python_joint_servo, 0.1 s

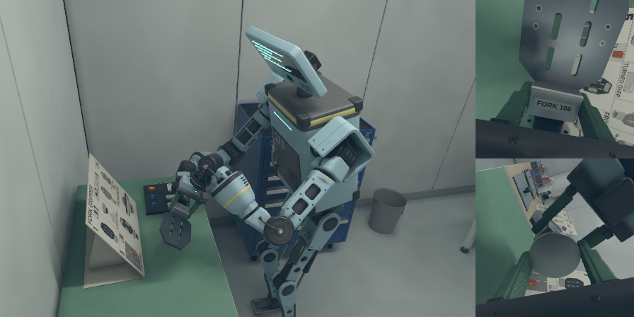R joints 47 5 -38 79 98 -39 -158, 540 109 168, 27 96 0, 3 -1 100, 62. L joints 59 21 -38 105 29 -103 118, 552 156 170, 50 -3 -87, 84 -24 49, 60. Torso joints 496. Camera 734 1199 1008, -30 -81 -51, -95 31 6
right.servo_j([0.823, 0.094, -0.666, 1.371, 1.719, -0.684, -2.751])
right.gripper.move(0.062)
left.servo_j([1.037, 0.368, -0.655, 1.839, 0.507, -1.805, 2.063])
left.gripper.move(0.060)
torso.move(0.496)

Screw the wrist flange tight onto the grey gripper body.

right.servo_j([0.826, 0.085, -0.668, 1.362, 1.717, -0.681, -2.753])
right.gripper.move(0.052)
left.servo_j([1.038, 0.368, -0.658, 1.843, 0.502, -1.809, 2.064])
left.gripper.move(0.050)
